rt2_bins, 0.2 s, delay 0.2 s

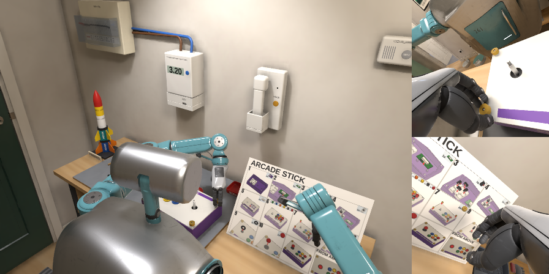R 444 -344 203, 0 0 -100, 96 -26 0, 25, tips 15 27 124, 24 67 126, 6 67 125. L 512 64 94, 0 0 -100, 78 63 0, 23, tips 14 -28 124, 24 -66 125, 6 -65 124. Base. Camera -229 -458 842, 70 54 -46, 61 -79 -1

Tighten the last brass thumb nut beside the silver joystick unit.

0 128 128 128 128 128 128 190 128 128 128 128 128 128 128 128 128 129 128 128 128 128 169 191 128 128 128 128 128 128 128 128 128 128 128 128
